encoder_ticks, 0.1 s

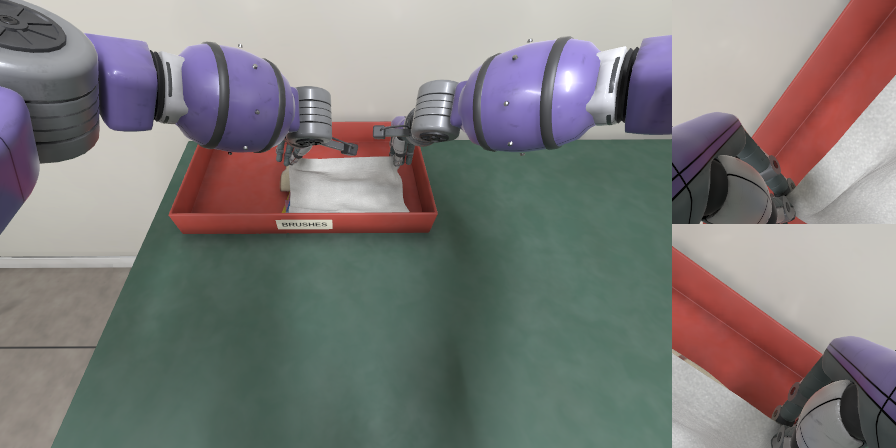R joints 115 29 -123 83 52 -43 81, 628 -131 112, 4 0 -100, 100 1 4, 0, tips 13 47 123, 22 52 126, 2 50 126, -12 47 122. L joints 112 14 -121 76 51 -65 76, 626 96 111, 3 36 -93, -100 -1 -3, 0, tips 15 -51 122, 23 -55 127, 5 -44 124, -13 -47 121. Torso joints 471. Base. Head 0 54. Camera 140 0 550, 59 0 -81, 0 -100 0
3358,2380,650,2995,2640,1562,2965,0,13,47,123,22,52,126,2,50,126,-12,47,122,3325,2205,675,2908,2626,1304,2909,0,15,-51,122,23,-55,127,5,-44,124,-13,-47,121,471,0,0,2048,2049,2663

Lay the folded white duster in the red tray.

3338,2393,655,3025,2567,1551,3021,0,20,81,102,18,25,113,5,39,119,-12,47,122,3314,2211,666,2936,2585,1296,2955,0,20,-81,102,19,-28,114,5,-36,118,-13,-48,121,471,0,0,2048,2047,2663
